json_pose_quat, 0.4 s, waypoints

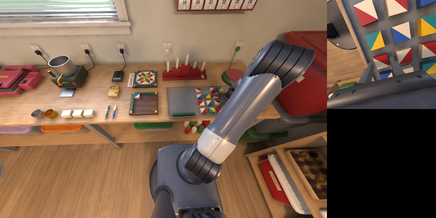R 411 -281 33, 1 0 -100, 100 1 1, 48. Base. Camera 11 149 687, 54 -2 -84, -5 -100 0
{"arm": {"position": [0.411, -0.281, 0.033], "rotation": [0.003, 0.705, 0.709, 0.001], "gripper": 0.048}, "base": [0.000, 0.000, 0.000]}

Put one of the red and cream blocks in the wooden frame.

{"arm": {"position": [0.411, -0.281, 0.027], "rotation": [0.004, 0.705, 0.709, 0.001]}}
